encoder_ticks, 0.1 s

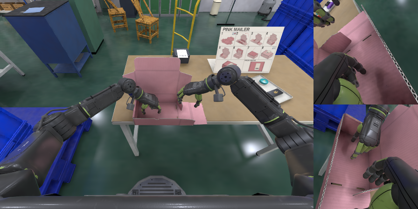R joints 46 43 -42 101 79 -74 -29, 478 -158 915, 0 1 -100, 36 93 1, 62, tips 14 8 125, 21 85 125, 4 85 125, -13 85 122, -27 88 109. L joints 54 25 -65 79 82 -64 -45, 490 28 820, -1 1 -100, -6 100 1, 45, tips 15 -5 125, 15 -88 125, 6 -43 75, -10 -40 66, -21 -39 59. Torso joints 432. Base. Head 0 52. Camera 98 -1 1394, 61 0 -79, 0 -100 0
2568,2540,1567,3192,2946,1202,1714,62,14,8,125,21,85,125,4,85,125,-13,85,122,-27,88,109,2662,2327,1309,2945,2983,1324,1531,45,15,-5,125,15,-88,125,6,-43,75,-10,-40,66,-21,-39,59,432,0,0,2048,2047,2640

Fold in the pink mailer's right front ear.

2569,2540,1568,3184,2952,1199,1712,62,15,8,125,21,86,125,4,85,125,-13,86,122,-27,88,109,2649,2321,1307,2924,2980,1336,1510,46,15,-5,125,15,-89,125,6,-43,74,-10,-40,67,-21,-39,60,432,0,0,2048,2049,2640
